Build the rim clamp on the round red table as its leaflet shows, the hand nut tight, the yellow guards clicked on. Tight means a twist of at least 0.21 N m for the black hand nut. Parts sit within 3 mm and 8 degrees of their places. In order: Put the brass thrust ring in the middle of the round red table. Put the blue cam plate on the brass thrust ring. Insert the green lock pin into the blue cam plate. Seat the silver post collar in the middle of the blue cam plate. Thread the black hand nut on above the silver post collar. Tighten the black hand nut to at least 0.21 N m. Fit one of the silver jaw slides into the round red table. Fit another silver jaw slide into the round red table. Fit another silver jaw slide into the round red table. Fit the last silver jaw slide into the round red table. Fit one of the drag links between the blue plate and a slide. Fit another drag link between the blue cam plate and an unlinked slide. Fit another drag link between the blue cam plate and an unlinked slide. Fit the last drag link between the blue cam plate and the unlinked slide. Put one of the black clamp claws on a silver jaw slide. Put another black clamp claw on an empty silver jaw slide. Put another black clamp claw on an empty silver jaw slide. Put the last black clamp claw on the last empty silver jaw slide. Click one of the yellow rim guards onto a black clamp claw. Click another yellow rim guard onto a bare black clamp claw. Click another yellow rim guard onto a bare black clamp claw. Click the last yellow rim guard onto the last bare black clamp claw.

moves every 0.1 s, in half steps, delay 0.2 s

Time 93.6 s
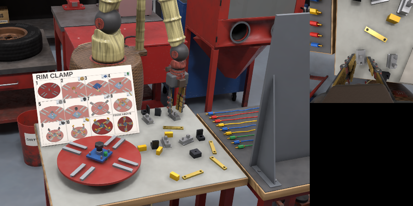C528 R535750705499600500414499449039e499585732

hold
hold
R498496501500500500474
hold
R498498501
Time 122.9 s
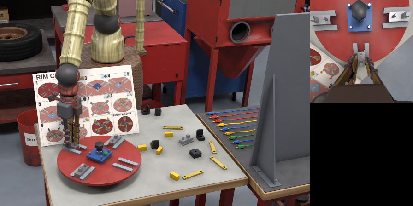C528 R430740614499600499456499410023e441596689

hold
R504496502
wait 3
R502498503500500500510
hold
hold
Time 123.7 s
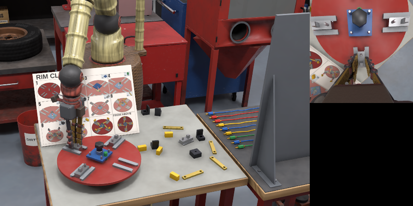C528 R432740613499600500456499410023e442596688

hold
R499496503
hold
hold
hold
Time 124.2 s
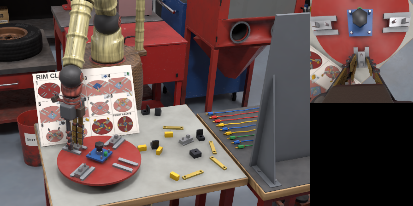C528 R433740613500600500456500410033e442597688

hold
R504474502498498501500
R511452505498494501506
R537440516500486500500
R568446529502480499500
R595464538500476500500
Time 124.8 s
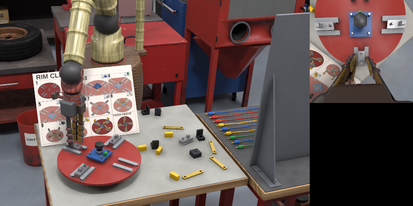C528 R433735613499600499458499409033e443593690

R611484544500472500500
R617498545500468500500
R615504543500466500500
R615512546502466499500
R615516546502466499500
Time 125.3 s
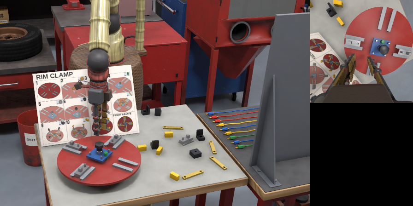C528 R459728622499600498481498402039e455585699

R615516543501464497500
R617514545501464497500
R615514546501464497500
R614516544502464499500
R614516544502466499500
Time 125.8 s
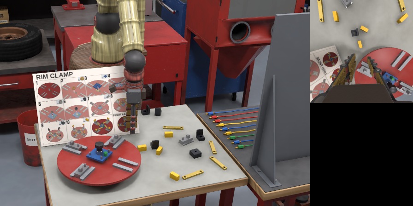C528 R491732634499600499514499401039e471585703

R614516544501466497500
R614516544501468497500
R613516542501470497500
R606518540501472497500
R597522536501474497500
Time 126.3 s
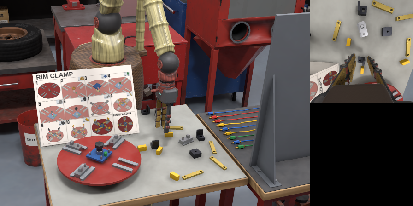C528 R523737645498600499545500411039e488589706

R568524526501482497500
R539524515501490497500
R513514506501494497500
hold
R498498501
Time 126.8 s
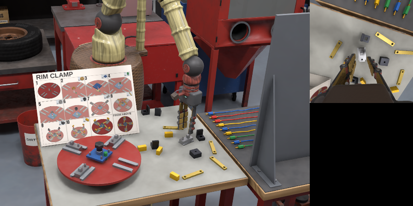C528 R545744653499600499562500421039e501595708

hold
hold
hold
R497496499
R494494499
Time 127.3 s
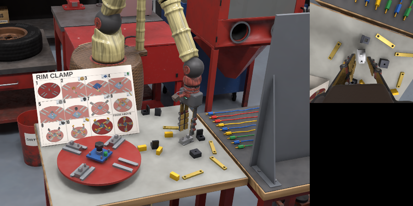C528 R546745654500600499563500422039e501596707

hold
hold
R498498501
hold
R498508501
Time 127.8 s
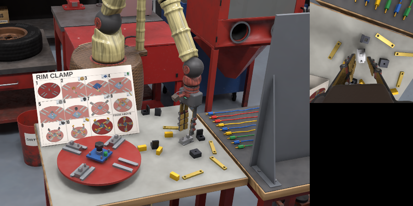C528 R546744653500600499563500422039e501596707

R496524501501500497500
R496538501
R496538501
R497526502
R497508502
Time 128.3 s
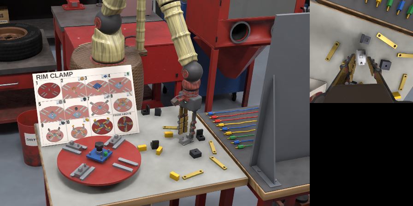C528 R546750653501600500563499422039e502599705

hold
Re510504486
R498496501500500500474
hold
hold
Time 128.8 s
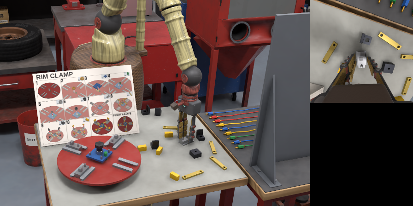C528 R545753653501600499563499422039e504601704

hold
hold
hold
hold
R497498499
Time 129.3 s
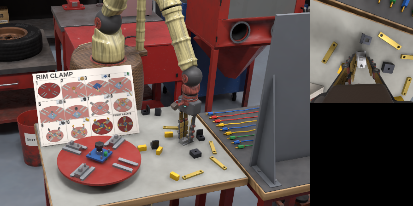C528 R546754653500600500563499422029e504601704

hold
hold
hold
hold
R492478491500506500500
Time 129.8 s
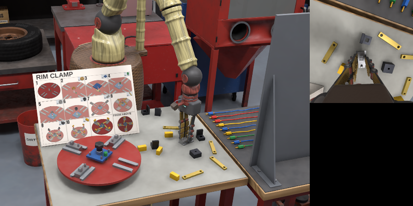C528 R546754653501600499563499422023e504601703

R483460475500514500500
R467452443502526499500
R446458416502534499500
R437466398500542500500
R435472392498548501500
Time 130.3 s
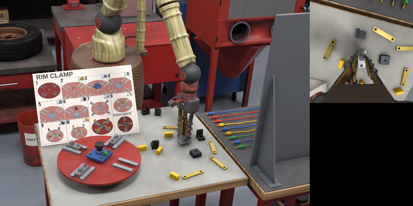C528 R542748647501600500554499416023e500598702

R438476393498550501500
R438474393498550501500
R435474392498550501500
R434474390498550501500
R433474393498550501500
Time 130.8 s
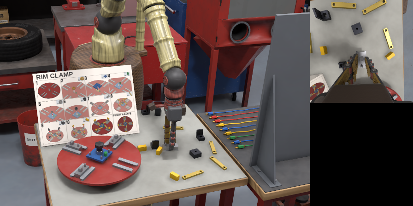C528 R525741618501600500512500401023e489602689

R436474394498548501500
R439480399498542501500
R443488408498536501500
R459502436497524499500
R479514466497514499500
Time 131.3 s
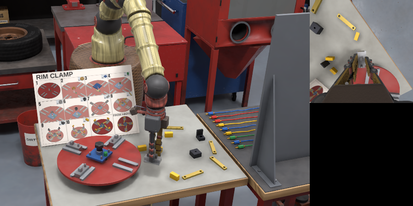C528 R507735588500600501468501405023e480613675

R493510490
R500498500
hold
hold
hold
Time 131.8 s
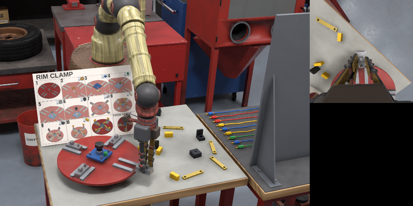C528 R501738578500600500456500410023e477620670

hold
hold
R501496504
hold
hold
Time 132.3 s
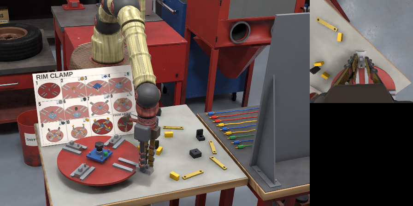C528 R501738578500600500456500410023e477620670

hold
R496498505
R494502509498500501500
R493502507
R493498504
R492496506
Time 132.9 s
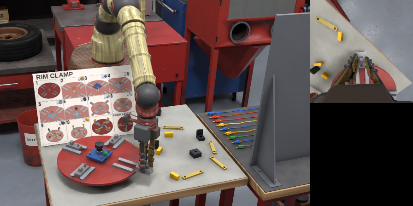C528 R501739579500600500456500410023e477620670

R490496507
R485496510
R478496514
R468496517
R460494522
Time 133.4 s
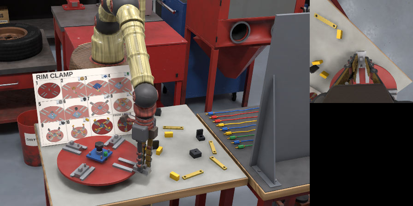C528 R499740580500600499456499410023e476619671

R458494523
R460494522
R465494519
R474494515
R485494510
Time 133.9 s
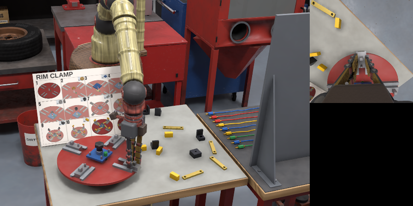C528 R489740585500600499456499410023e471613673

R492494506
hold
hold
R499494503
hold
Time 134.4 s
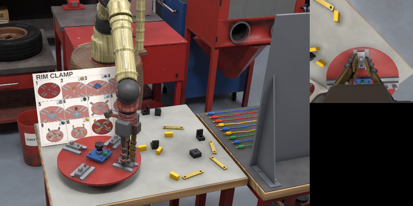C528 R485740587500600499456499410023e469611674

hold
hold
hold
R499492503
hold
hold
R499494503500500500510
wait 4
R501498504
hold
hold
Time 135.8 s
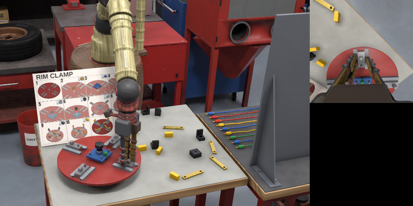C528 R484739587500600499456499410034e469611674

hold
hold
R499472503
R502452503500498500500
R525450505500488500500
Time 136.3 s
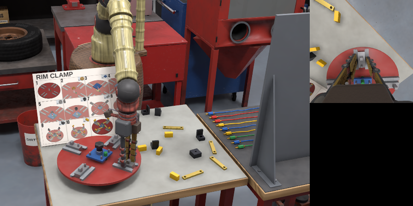C528 R485739587500600499456499410033e469611674

R553468510500476500500
R587492514500464500500
R612512516501452502500
R624522516501444502500
R625524517500440500500
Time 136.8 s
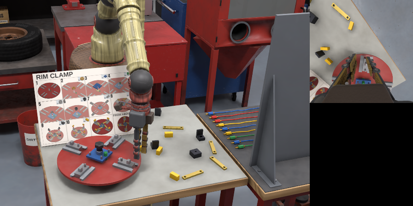C528 R499732589500600499476499403033e474608677

R622524520499438498500
R620524518499440498500
R615526517501446497500
R605530516501452497500
R574532510499466498500
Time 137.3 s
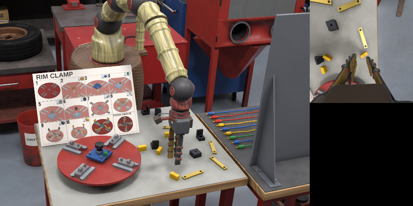C528 R533739593499600500532500405033e492618677

R541528507499480498500
R513514506
hold
R497494502499500498500
hold
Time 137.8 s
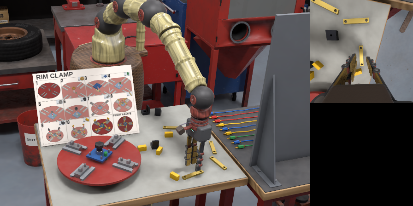C528 R548747594499600500552500415033e502628677

hold
hold
R497498499
R494498499
hold
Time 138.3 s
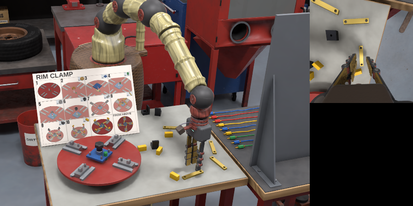C528 R548747594499600500553500415033e502628677

hold
hold
R498516504499498498500
R496534505499498496500
R496542505
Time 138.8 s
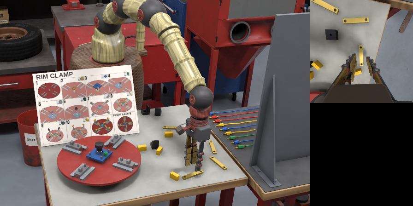C528 R548747594500600499553500415033e502628676

R497532499
R497518502
R497504502
hold
R497496502498500501474
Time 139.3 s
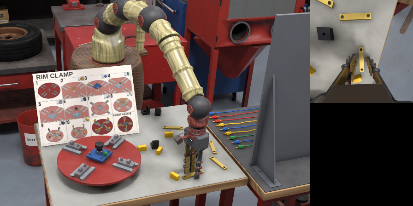C528 R548756594501600500553499415033e502633675

hold
hold
hold
hold
hold
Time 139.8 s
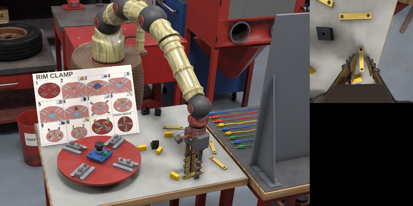C528 R548756594500600499553499415030e503633675

hold
hold
hold
hold
hold
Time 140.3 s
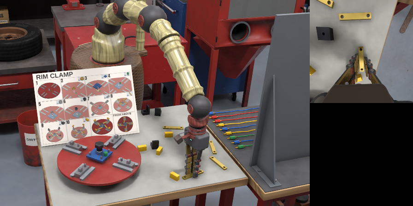C528 R548756594500600499553499415015e503633675

hold
hold
hold
R497494502
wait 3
R492474503
R483450499502498499500
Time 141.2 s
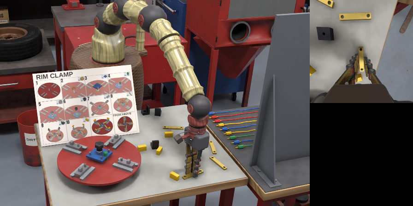C528 R548756595500600499553499415015e503633675

R455430497502496499500
R423426494500494500500
R398432491500494500500
R387444489501494502500
R381458488501492502500
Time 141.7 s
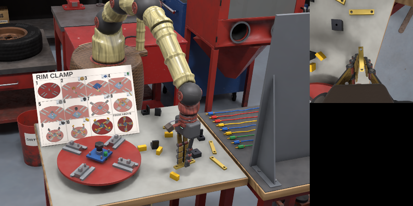C528 R536742593501600498556498417015e496621677

R380466486501492502500
R378470488501492502500
R376470487501492502500
R374470488501492502500
R377470489501492502500
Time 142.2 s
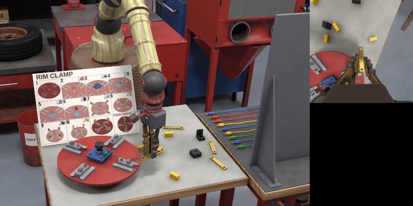C528 R504732590501600499562499422015e479609678

R380472489501494502500
R380472489500494500500
R382476490498494501500
R392482490499494503500
R422500495
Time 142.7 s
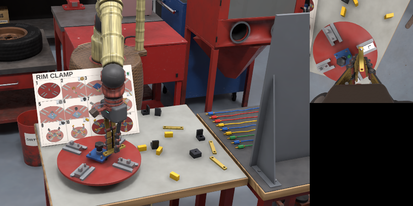C528 R470725587501600500567499426015e462603678

R453522495501498502500
R480536499
R497538502
R502522503
hold
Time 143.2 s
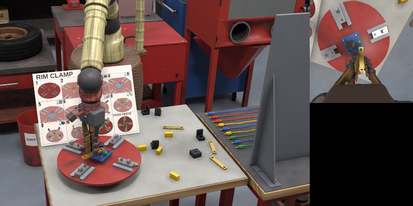C528 R454730585501600501569500428015e453606676

hold
hold
hold
R504498502
R505498504
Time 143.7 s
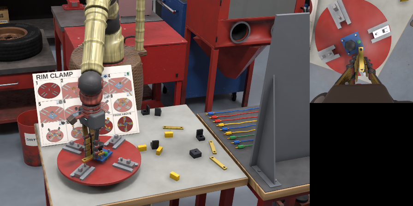C528 R454732585500600500569500428015e453607675

R505496504
hold
hold
hold
R498506501498498501500
R497516502
